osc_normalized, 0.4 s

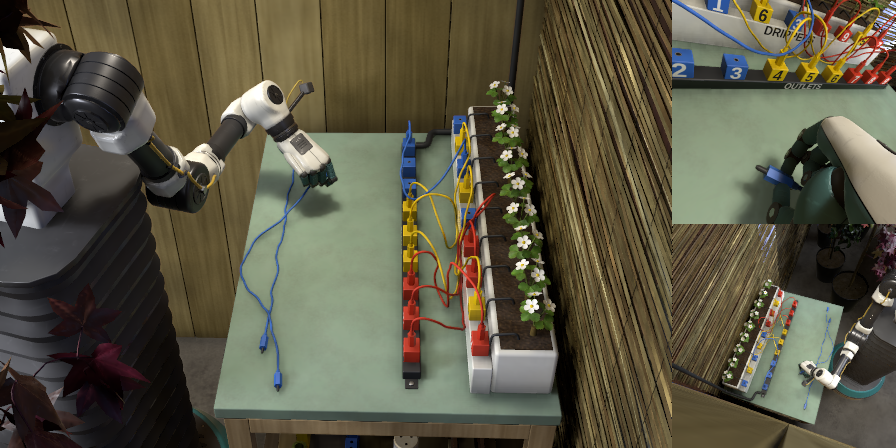R 468 -348 50, 16 -9 -98, -45 -89 1, 1, tips 18 34 106, 19 56 107, 7 45 63, -10 42 56, -22 42 51. Base. Camera -960 -911 1242, 71 27 -65, 32 -95 -4

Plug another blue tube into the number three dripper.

[-0.083, -0.188, 0.276, -0.213, 0.341, 0.357, 1.00, 0.004, 0.006, -0.007, -0.002, 0.006, 0.005, 0.000, 0.000, 0.000, 0.002, 0.007, 0.000, 0.000, 0.000, 0.000, 0.000, 0.000, 0.000]
